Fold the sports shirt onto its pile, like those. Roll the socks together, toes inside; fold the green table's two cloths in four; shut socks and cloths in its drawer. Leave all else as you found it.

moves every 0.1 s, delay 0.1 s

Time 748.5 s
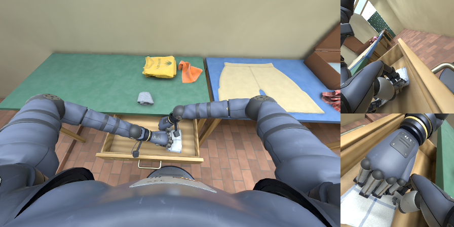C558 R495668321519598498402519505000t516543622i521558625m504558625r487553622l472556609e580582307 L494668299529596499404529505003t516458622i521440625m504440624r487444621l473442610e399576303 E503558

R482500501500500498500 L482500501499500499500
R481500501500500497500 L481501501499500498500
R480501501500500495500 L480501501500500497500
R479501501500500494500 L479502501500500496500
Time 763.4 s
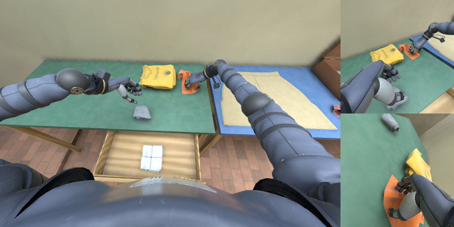C558 R539643392497597524400498498050t515515625i521579626m505579626r487580621l473582609e577580309 L463597333549586489478500402033t515477624i521429625m504429625r487428621l473426610e367554268 E503558

R500502501
hold
hold
Rt500503500i500498500m499499500r500493500l500493500
Rt501509499i500495500m500497500
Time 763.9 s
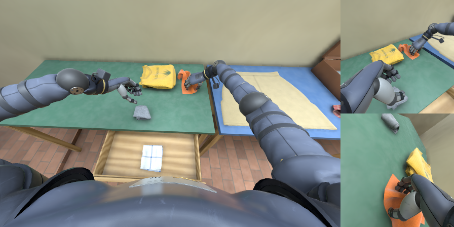C558 R539644392497597524400498498050t515515625i521579626m505579626r487580621l473582609e575580309 L463597333549586489478500402033t515477624i521429625m504429625r487428621l473426610e367555268 E503558

R500502500499500501500t501514498i500492499m500496499
Rt501515498i500491499m500495499r500497500l500497500
Rt501512498i500492499m500495499r500496500l500497500
Rt501508498i500493499m500495499r500495500l500496500
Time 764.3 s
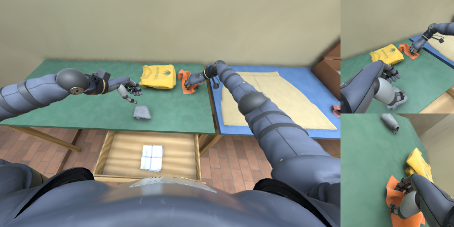C558 R539644392496597523400497498030t515528623i521572625m504575625r487573621l472575609e574580310 L463597333549586489478500402033t515477624i521429625m504429625r487428621l473426610e368555268 E503558

R501501499499501500500t500506499i500494499m500495500r500495500l500495500
Rt500504499i500494499m500495500r500496500l500496500
Rt500504500r500497500l500496500
Rt500504500i500496500m500496500r500496500l500496500
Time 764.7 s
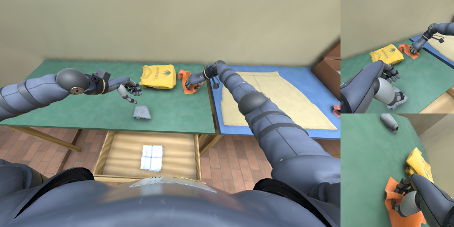C558 R539644392497597523400497499017t516535621i521566624m504569624r487567621l472569609e574580310 L463597333549586489478500402033t515477624i521429625m504429625r487428621l473426610e367555268 E503558

R501500500499499500500i500496500
Rt500503499i500496500m500497500r500496500l500497500
Rt500504499i500496500m500496500r500496500l500497500
Ri500496499l500496500
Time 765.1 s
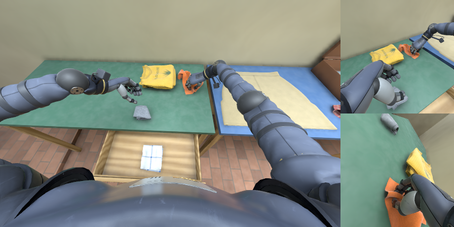C558 R539644392496598522400497498009t516539621i521562624m504565624r487563621l472565609e573579310 L463597333549586489478500402033t515477624i521429625m504429625r487428621l473426610e368554268 E503558

Rm500497499r500497500
R500501501499500500500t500503499i500497499m500497499r500497500l500497500
Rt500500501m500498500
R499500500t500498501i500500501m500500501
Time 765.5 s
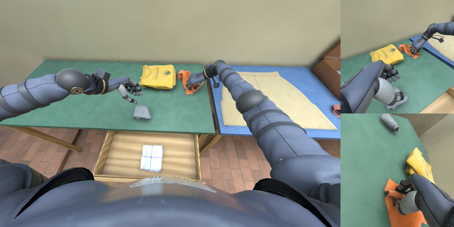C558 R539644392496598521400496498002t516542621i521558623m504561624r487559622l472561609e572578311 L463597333549586489478500402033t515477624i521429625m504429625r487428621l473426610e367555268 E503558

Rt499495502i500502501r500499500l500499500
Ri500501501r500498500l500498500
Rt500498501m500499500
hold
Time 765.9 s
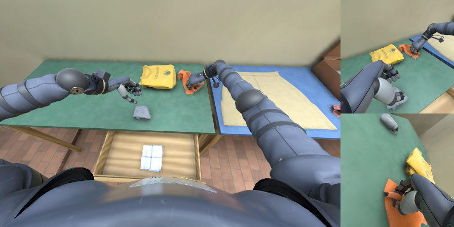C558 R539644392496598521400496498007t515538622i521558624m504561625r487558622l472560609e571578311 L463597333549586489478500402033t515477624i521429625m504429625r487428621l473426610e367555268 E503558

R500499500t500502500i500500501
R500495498499501500500t500503499i500499500m500499500
R500489495t500501500i500499500r500499500l500499500
R500486494499501500500m500499500
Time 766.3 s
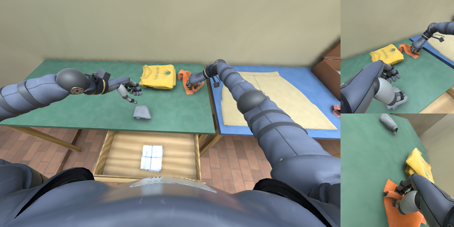C558 R539643391497598520400497499004t516540622i521558624m504560625r487557622l472559609e573578310 L463597333549586489478500402033t515477624i521429625m504429625r487428621l473426610e368554268 E503558

R500485494
R499486494499501500500r500499500
R499486494499501500500l500499500
R500486494t500501500e514496497
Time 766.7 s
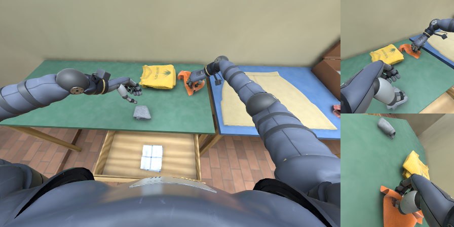C558 R539636389497598519400497500004t516539623i521557624m504559625r487556622l472558609e581579308 L463597333549586489478500402033t515477624i521429625m504429625r487428621l473426610e367554268 E503558

R500486494499501501500e514495497
R500486494
R499487494499501500500m500499500r500499500
R500491497i500499500
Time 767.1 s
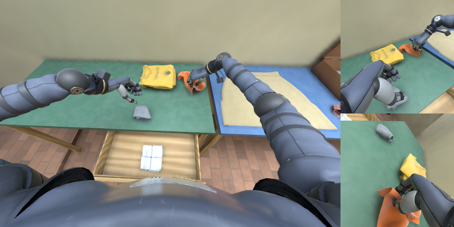C558 R539631386497598518400496501003t516540623i521557624m504559625r487555622l472557609e587578306 L463597333549586489478500402033t515477624i521429625m504429625r487428621l473426610e367555268 E503558

R500497499499500500500
Rl501499500
Rt500501500
hold
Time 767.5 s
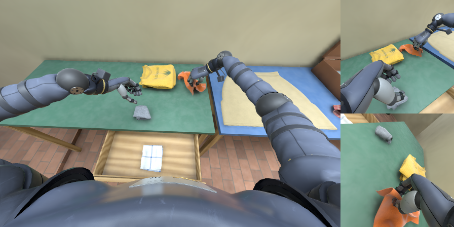C558 R539629386497599517400497502002t516540623i521556624m504558625r487555622l473556609e588577306 L463597333549586489478500402033t515477624i521429625m504429625r487428621l473426610e367554268 E503558

hold
Ri500499500m500499500r500499500
hold
R499495495500503500500
R497487488498508500500t500501500l500499500
R497482483497512500500
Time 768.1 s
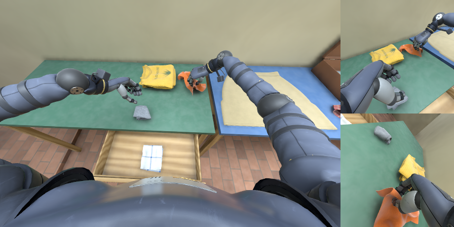C558 R539628384498599517400497505002t516540623i521556624m504558625r487554622l473556609e589577305 L463597333549586489478500402033t515477624i521429625m504429625r487428621l473426610e368554268 E503558

R497481481497513500500r500499500
R497482480497513500500t500502499i500498500m500499500
R496482481497512500500t500504499
R495482481497512500500t500505498i500497499m500498499
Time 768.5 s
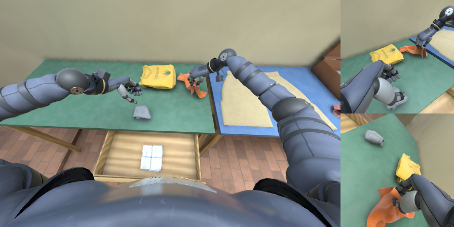C558 R537620376501599513403498524001t516541623i521556625m504557625r487553622l473555609e600577300 L463597333549586489478500402033t515477624i521429625m504429625r487428621l473426610e367554268 E503558

R496482481497513500500t501507498i500496499l500499500
R496482481496513500500t501508497i500495498m500497499r500499500
R497481482496512500500t501509496i500494498e512489495
R495482482497513500500t501509497e512490494
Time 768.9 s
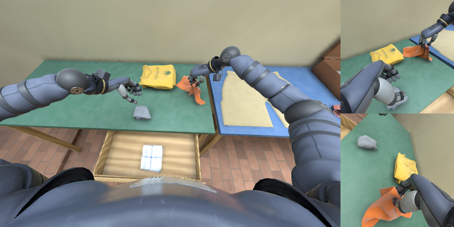C558 R535612368503600508409499541000t516541623i521556625m504557624r487553622l473554609e606574297 L463597333549586489478500402033t515477624i521429625m504429625r487428621l473426610e367554268 E503558

R493484481498515501500e511492494
R492485480499517501500
R492484481499517501500i499494498m500497499
R492485481499517501500t501509497
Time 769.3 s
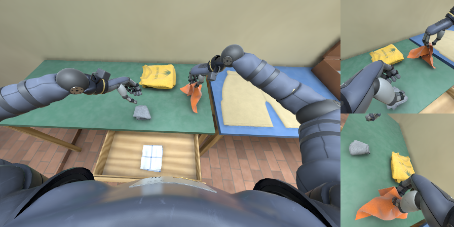C558 R533605360503600505421499561000t516542623i521556625m504557625r487553622l473554609e611570294 L463597333549586489478500402033t515477624i521429625m504429625r487428621l473426610e367554268 E503558

R491485480499517501500r500499500
R491485480499517501500l500499500
R492485481499517501500
R492485481499516501500
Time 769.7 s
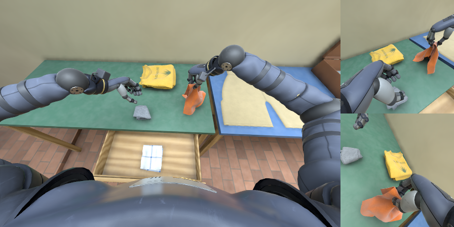C558 R529599351503600503438499579000t516542623i521556625m504556625r487552622l473554609e612568293 L463597333549586489478500402033t515477624i521429625m504429625r487428621l473426610e367554268 E503558

R491484480499516501500
R491485480498517501500t501510497
R491485480498517501500
R491485481499517501500
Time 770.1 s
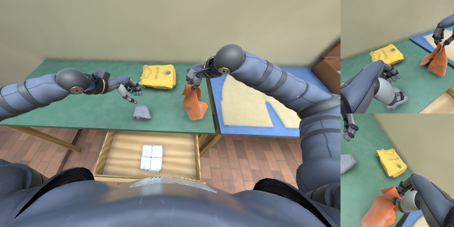C558 R526592343501600501460500592000t516542623i521556625m504556625r487552622l473553609e610567296 L463597333549586489478500402033t515477624i521429625m504429625r487428621l473426610e367554268 E503558

R492485481499516501500t501510496i500492498m500496499r500499500
R494489485499512501500
Rl500499500
R499499499t501509497i499493498r500499500
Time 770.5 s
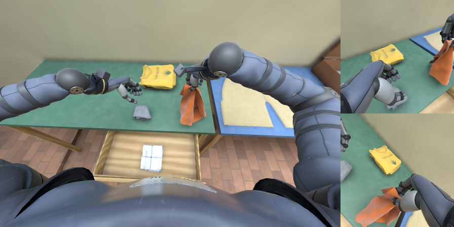C558 R523587336500600500479500598000t516542623i522556626m504556625r487551622l473553609e605565301 L463597333549586489478500402033t515477624i521429625m504429625r487428621l473426610e368554268 E503558

Rt500505498i499496498m500497499
R501500500500500499500t500504499i499496499m500498499
L500499500
R500495499e501493500 L500496500e500495500
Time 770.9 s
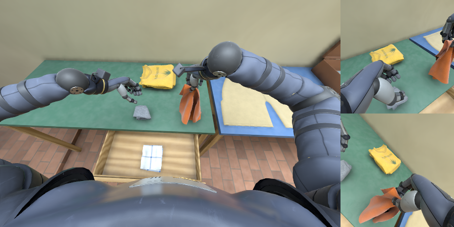C558 R523587336500600500479500598000t516541624i521556626m504556625r487550622l473552609e604564301 L463597333549586489478500402033t515477624i521429625m504429625r487428621l473426610e367554268 E503558

R500489500l500499500e501486500 L500489500e500488500
R500482500m500498499r500499500e501481500 L500482500e500482500
R500477500e500479501 L500476499e500479500
R500475500e499479501 L500476499e500480500
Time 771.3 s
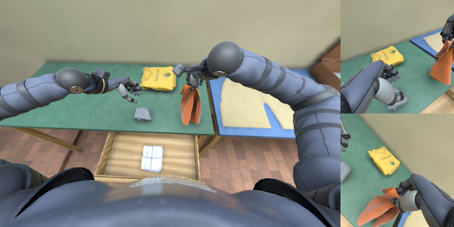C558 R523586336501600500479500598000t515541624i521556626m504556625r487550622l473551609e604565301 L463596333549586489478500402033t515477624i521429625m504429625r487428621l473426610e367555268 E503558

R500477500e500479500 L500478500e500480500
R500477499e500478500 L500478500e500478500
R500478499e500478500 L500478500e500478500
R500479500e500479500 L500479500e500479500
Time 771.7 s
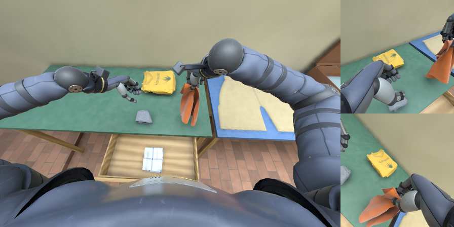C558 R523585336501600500479500598000t515541624i521556626m504556625r487550622l473551609e604564302 L463595333549586489478500402033t515477624i521429625m504429625r487428621l473426610e367555268 E503558

R500479500e500479500 L500478500e500479500
R500480500e500479500 L500479500e500479500
R500481500e500480500 L500480500e500480500
R500481500e500481500 L500481499e500481500
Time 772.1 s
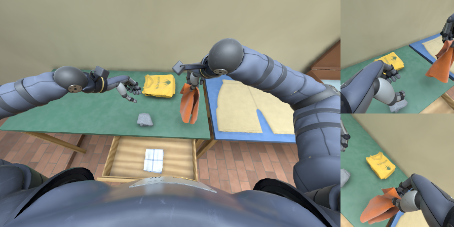C558 R523585336501600500479500598000t515541624i521556626m504556625r487550622l473551609e604564302 L463595333549586489478500402033t515477624i521429625m504429625r487428621l473426610e367555268 E503558

R500481500e500481500 L500481499e500481500
R500484500e501483499 L500484500e500482500
R500490499e501487498 L500490500e500485500
R500496499
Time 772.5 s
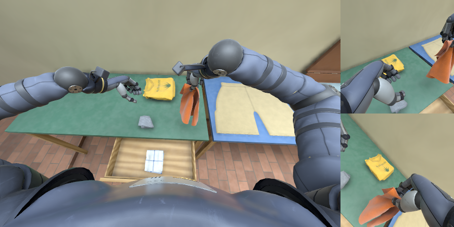C558 R523586336500600500479500598000t515541624i521556626m504556625r487550622l473551609e604564302 L463596333549586489478500402033t515477624i521429625m504429625r487428621l473426610e367555268 E503558

hold
hold
hold
hold
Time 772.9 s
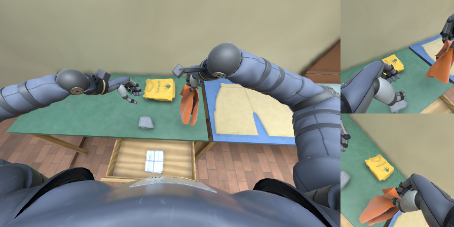C558 R523587336501600500479500598000t515541624i521556626m504556625r487550622l473551609e604564301 L463597333549586489478500402033t515477624i521429625m504429625r487428621l473426610e367555268 E503558

hold
hold
hold
hold
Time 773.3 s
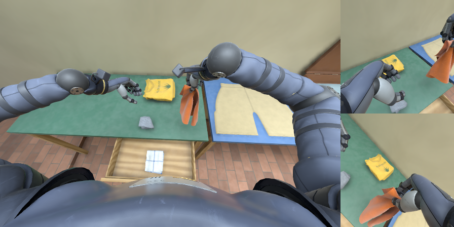C558 R523587336501600500479500598000t515541624i521556626m504556625r487550622l473551609e604564301 L463597333549586489478500402033t515477624i521429625m504429625r487428621l473426610e367555268 E503558

hold
hold
hold
hold
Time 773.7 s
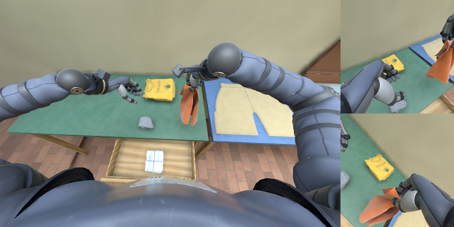C558 R523587336501600500479500598000t515541624i521556626m504556625r487550622l473551609e604564301 L463597333549586489478500402033t515477624i521429625m504429625r487428621l473426610e367555268 E503558

hold
hold
hold
hold
hold
